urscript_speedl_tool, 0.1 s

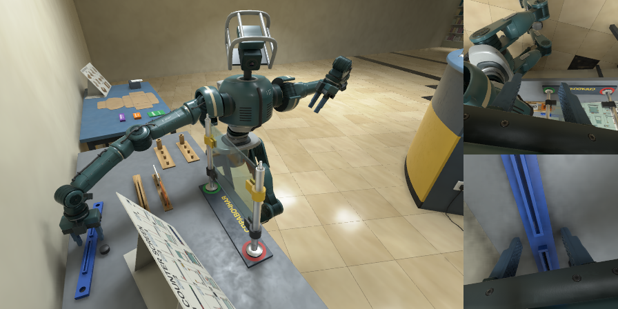R -513 703 563, 0 100 2, 94 0 34, 60. L 384 382 1046, -43 90 -4, 11 1 -99, 56. Base. Camera 721, 0 52 85, 100 0 0

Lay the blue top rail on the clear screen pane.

speedl(in_tool([0.000, 0.000, 0.000, 0.00, 0.00, 0.00]), a=5) # right
rq_move(117) # right
speedl(in_tool([0.000, 0.000, 0.000, 0.00, 0.00, 0.00]), a=5) # left
rq_move(125) # left
set_base([0.000, 0.000, 0.00])
